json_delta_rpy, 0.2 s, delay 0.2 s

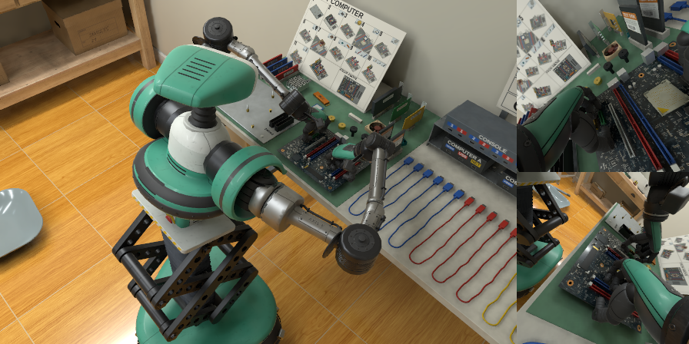R 420 -228 868, 0 0 -100, 0 100 0, 20, tips 17 23 106, 17 71 108, 6 44 74, -10 40 66, -21 39 59. L 484 -60 868, 0 0 -100, -100 1 0, 23, tips 17 -21 106, 16 -73 107, 6 -44 74, -10 -40 66, -21 -39 60. Base. Camera -407 -819 1964, 43 51 -74, 76 -65 -1

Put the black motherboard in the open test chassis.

{"right": {"grip": 0.12, "index": {"index_x": -0.1, "index_y": -2.3, "index_z": 0.0}}, "left": {"position": {"x": 0.2, "y": -0.1, "z": -0.5}, "grip": 0.16, "index": {"index_x": 0.7, "index_y": 1.8, "index_z": 0.1}}}
